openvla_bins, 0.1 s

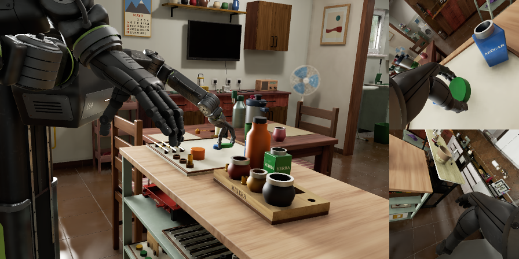R -75 8 475, -2 97 22, 96 8 -28, 81, tips 13 -17 100, 18 95 101, 3 95 102, -10 96 99, -24 93 82. L 133 62 1448, -4 98 22, -78 11 -62, 55, tips 13 -3 105, 20 -69 106, 5 -72 105, -8 -34 55, -18 -33 50. Base. Camera 426, 4 -98 -21

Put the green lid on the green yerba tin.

128 128 128 128 128 128 255 128 128 128 128 128 128 128 128 128 128 128 128 128 128 128 138 117 118 128 132 129 115 129 122 127 128 130 128 128 131 127 128 128 126 128 128 127 128 128 128
